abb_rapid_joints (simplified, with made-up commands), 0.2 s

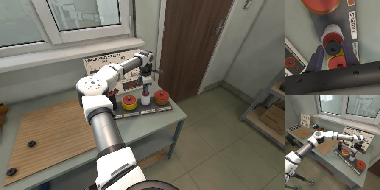R joints -45 99 100 69 78 84 -136, 862 120 141, 1 -1 -100, -92 -39 0, 41. Torso joints 581. Base. Camera 252 16 659, 72 15 -67, 20 -98 0
MoveAbsJ [-45.4,99.1,99.5,69.5,77.7,83.6,-135.9], v10, fine, tool0;
g_MoveTo 40.9;
Set_torso [580.8];
Set_base [0.0,0.0,0.0];

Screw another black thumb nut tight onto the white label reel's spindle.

MoveAbsJ [-45.0,100.2,101.2,69.3,76.1,82.7,-163.1], v40, fine, tool0;
